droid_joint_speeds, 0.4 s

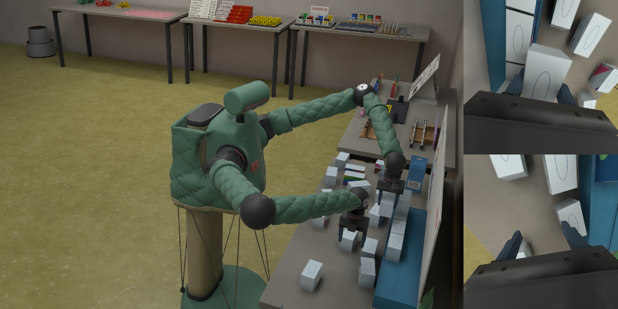R joints 116 54 -119 120 -82 76 -26, 666 -258 137, 1 0 -100, 100 -5 1, 79. L joints 114 24 -113 99 -70 75 -22, 769 -7 197, 0 0 -100, -100 0 0, 55. Torso joints 601. Base. Camera 825 -1901 1334, -35 82 -46, 92 39 1

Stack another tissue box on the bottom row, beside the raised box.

[0.08, 0.56, -0.11, 0.31, -0.17, 0.14, -0.13, 0.28, -0.10, -0.09, 0.01, -0.31, 0.02, 0.05, -0.20, 0.52, 0.000, 0.000, 0.000, 0.000]
